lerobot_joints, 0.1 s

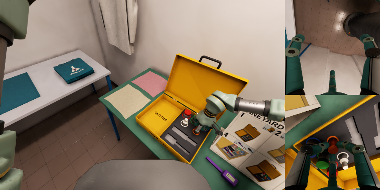R joints 77 57 -105 105 -127 79 134, 438 -327 84, 0 0 -100, 25 97 0, 25, tips 0 -18 147, 18 10 147, -19 11 147. L joints 128 -8 72 90 -4 140 121, 326 453 598, 0 0 -100, 0 -100 0, 142, tips 0 82 147, 71 -41 147, -71 -41 147. Torso joints 491. Base. Head 0 46. Camera 106 -1 708, 69 0 -72, 0 -100 0
{"right_j1.pos": 76.8, "right_j2.pos": 57.1, "right_j3.pos": -105.1, "right_j4.pos": 104.8, "right_j5.pos": -127.0, "right_j6.pos": 78.8, "right_j7.pos": 133.9, "right_grip.pos": 17, "right_thumb_x.pos": 0.0, "right_thumb_y.pos": -18.2, "right_thumb_z.pos": 146.7, "right_index_x.pos": 17.6, "right_index_y.pos": 10.0, "right_index_z.pos": 146.6, "right_middle_x.pos": -19.3, "right_middle_y.pos": 11.2, "right_middle_z.pos": 147.0, "left_j1.pos": 127.7, "left_j2.pos": -7.8, "left_j3.pos": 71.8, "left_j4.pos": 90.5, "left_j5.pos": -3.5, "left_j6.pos": 139.6, "left_j7.pos": 120.6, "left_grip.pos": 100, "left_thumb_x.pos": 0.0, "left_thumb_y.pos": 82.0, "left_thumb_z.pos": 146.6, "left_index_x.pos": 71.1, "left_index_y.pos": -41.0, "left_index_z.pos": 146.5, "left_middle_x.pos": -71.1, "left_middle_y.pos": -41.0, "left_middle_z.pos": 146.5, "t1.pos": 491.3, "forward.pos": 0.0, "left.pos": 0.0, "turn_left.pos": 0.0, "pan.pos": -0.1, "tilt.pos": 46.0}

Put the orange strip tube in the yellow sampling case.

{"right_j1.pos": 78.4, "right_j2.pos": 57.8, "right_j3.pos": -105.0, "right_j4.pos": 106.3, "right_j5.pos": -126.7, "right_j6.pos": 80.5, "right_j7.pos": 133.5, "right_grip.pos": 21, "right_thumb_x.pos": 0.0, "right_thumb_y.pos": -20.3, "right_thumb_z.pos": 146.6, "right_index_x.pos": 20.6, "right_index_y.pos": 12.0, "right_index_z.pos": 146.6, "right_middle_x.pos": -22.3, "right_middle_y.pos": 13.2, "right_middle_z.pos": 146.0, "left_j1.pos": 127.8, "left_j2.pos": -7.8, "left_j3.pos": 71.8, "left_j4.pos": 90.5, "left_j5.pos": -3.6, "left_j6.pos": 139.6, "left_j7.pos": 120.6, "left_grip.pos": 100, "left_thumb_x.pos": 0.0, "left_thumb_y.pos": 82.0, "left_thumb_z.pos": 146.6, "left_index_x.pos": 71.1, "left_index_y.pos": -41.0, "left_index_z.pos": 146.5, "left_middle_x.pos": -71.1, "left_middle_y.pos": -41.0, "left_middle_z.pos": 146.5, "t1.pos": 491.3, "forward.pos": 0.0, "left.pos": 0.1, "turn_left.pos": 0.0, "pan.pos": 0.0, "tilt.pos": 45.9}
